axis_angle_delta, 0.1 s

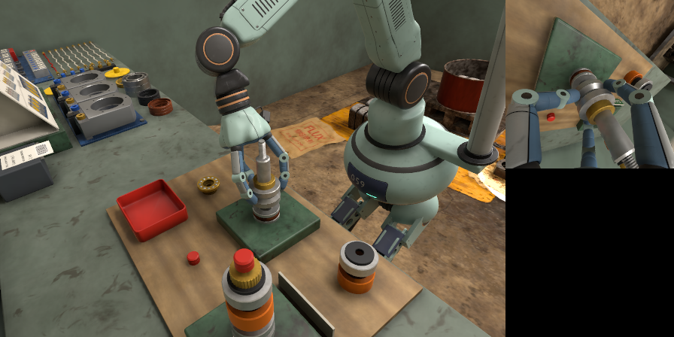R 466 78 965, 1 45 -89, 2 89 45, 48, tips 0 -24 135, 32 14 150, -33 16 150. Base. Camera 734 474 1365, -43 -68 -60, -81 58 -7

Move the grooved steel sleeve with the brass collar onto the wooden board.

position: 0.0 -0.1 5.5; rotation: 0.37 -0.92 0.14 0.1; gripper: 3.3; thumb: 0.0 0.4 -0.2; index: -2.0 -0.7 -0.5; middle: 1.9 -0.7 -0.5
base: 0.0 0.0 0.0
